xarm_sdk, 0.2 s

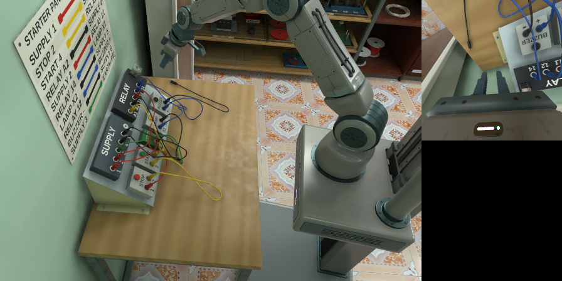R 683 -265 963, 44 -7 -89, 15 99 0, 21. Base. Camera 366 653 1692, 9 -63 -77, -98 -20 6
arm.set_servo_cartesian([683.1, -265.2, 963.3, -179.7, 26.5, 171.3])
arm.set_gripper_position(161)
base.move(0.0, 0.0, 0.0)

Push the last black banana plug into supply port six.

arm.set_servo_cartesian([672.9, -301.1, 928.3, -179.6, 34.7, 166.9])
